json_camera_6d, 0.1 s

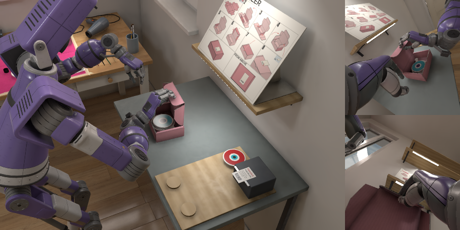R -12 -82 1477, 82 -25 52, 13 -80 -59, 3, tips 15 41 123, 21 58 124, 5 60 127, -13 58 122. L -164 -159 1594, 19 79 58, -87 -14 47, 14, tips 15 -26 124, 15 -67 125, 7 -43 75, -10 -40 66. Base. Camera 1891, 0 -75 -66
{"right": {"position": [-0.012, -0.082, 1.477], "rotation": [-0.562, -0.549, 0.619, 0.135, -0.798, -0.587], "gripper": 0.003, "thumb": [0.015, 0.041, 0.123], "index": [0.021, 0.058, 0.124], "middle": [0.005, 0.060, 0.127], "ring": [-0.013, 0.058, 0.122]}, "left": {"position": [-0.164, -0.159, 1.594], "rotation": [-0.456, 0.592, -0.665, -0.870, -0.137, 0.474], "gripper": 0.014, "thumb": [0.015, -0.026, 0.124], "index": [0.015, -0.067, 0.125], "middle": [0.007, -0.043, 0.075], "ring": [-0.010, -0.040, 0.066]}, "base": [0.000, 0.000, 0.000]}

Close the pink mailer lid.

{"right": {"position": [-0.011, -0.076, 1.483], "rotation": [-0.563, -0.553, 0.614, 0.146, -0.798, -0.584], "gripper": 0.000, "thumb": [0.015, 0.042, 0.123], "index": [0.021, 0.059, 0.124], "middle": [0.005, 0.057, 0.126], "ring": [-0.012, 0.057, 0.121]}, "left": {"position": [-0.164, -0.159, 1.594], "rotation": [-0.456, 0.591, -0.665, -0.870, -0.137, 0.474], "gripper": 0.014, "thumb": [0.015, -0.026, 0.124], "index": [0.015, -0.067, 0.125], "middle": [0.007, -0.043, 0.074], "ring": [-0.010, -0.040, 0.066]}, "base": [0.000, 0.000, 0.000]}
